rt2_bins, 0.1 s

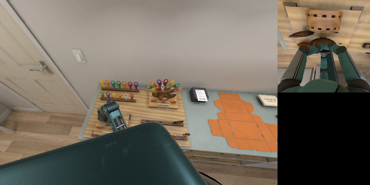R -54 414 115, -1 -3 -100, 66 -75 2, 0, tips 0 -6 150, 5 3 151, -10 6 152. Base. Head 73 54. Camera 51 71 849, 17 57 -80, 96 -29 0

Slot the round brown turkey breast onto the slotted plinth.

0 128 128 126 128 128 128 186 128 128 128 128 128 128 128 128 128 128 128 128 128 128
